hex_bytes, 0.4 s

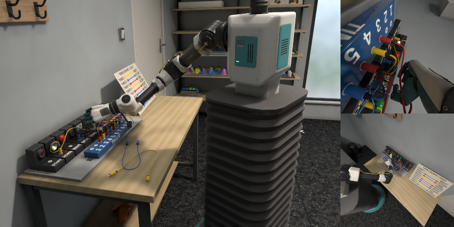R -414 476 1232, -79 42 45, -51 -6 -86, 10, tips 17 29 106, 17 66 108, 6 43 74, -10 40 66, -21 39 60. Base. Camera 1307, -1 34 94, 100 3 0

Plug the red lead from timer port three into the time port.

7F68005318017F4800E208017F3800800800800800800800800800800800800800800800800
